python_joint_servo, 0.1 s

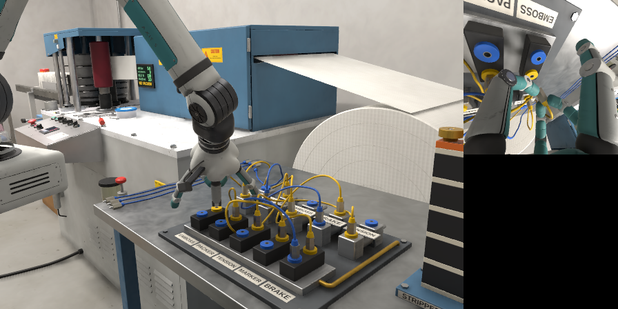R joints 60 25 123 48 46 -132, 388 -299 891, 44 30 -84, 70 47 54, 21, tips 0 -18 132, 89 -29 145, 11 15 132, -11 15 133, -90 -29 145. Torso joints 654. Base. Camera -289 -756 1189, 82 50 -26, 51 -86 -3
arm.servo_j([1.048, 0.433, 2.148, 0.840, 0.805, -2.310])
arm.gripper.move(0.021)
arm.move_thumb(0.000, -0.018, 0.132)
arm.move_index(0.089, -0.029, 0.145)
arm.move_middle(0.011, 0.015, 0.132)
arm.move_ring(-0.011, 0.015, 0.133)
arm.move_little(-0.090, -0.029, 0.145)
torso.move(0.654)
base.move(0.000, 0.000, 0.000)

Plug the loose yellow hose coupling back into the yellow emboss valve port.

arm.servo_j([1.048, 0.465, 2.148, 0.865, 0.781, -2.344])
arm.gripper.move(0.005)
arm.move_thumb(0.000, -0.013, 0.129)
arm.move_middle(0.008, 0.010, 0.129)
arm.move_ring(-0.008, 0.010, 0.130)
arm.move_little(-0.089, -0.029, 0.145)
